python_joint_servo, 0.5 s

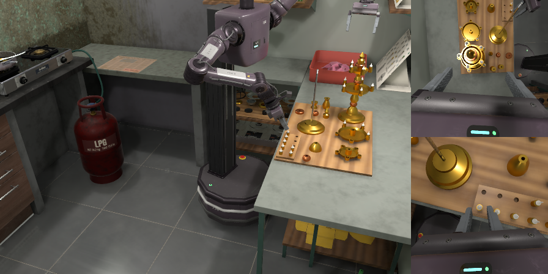R joints 35 78 -63 127 -41 -25 -96, 414 -209 856, 40 29 -87, 58 -81 0, 30. L joints 143 28 -136 71 -73 62 -130, 570 205 1235, 6 -35 -93, -99 -17 0, 110. Torso joints 736. Base. Camera 1108 -1688 1763, -54 67 -51, 79 61 -4
right.servo_j([0.612, 1.353, -1.094, 2.220, -0.719, -0.433, -1.677])
right.gripper.move(0.030)
left.servo_j([2.495, 0.487, -2.366, 1.235, -1.266, 1.086, -2.262])
left.gripper.move(0.110)
torso.move(0.736)
base.move(0.000, 0.000, 0.000)

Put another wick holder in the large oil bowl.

right.servo_j([0.573, 1.283, -1.129, 2.131, -0.647, -0.452, -1.769])
right.gripper.move(0.000)
left.servo_j([2.496, 0.489, -2.365, 1.238, -1.267, 1.084, -2.261])
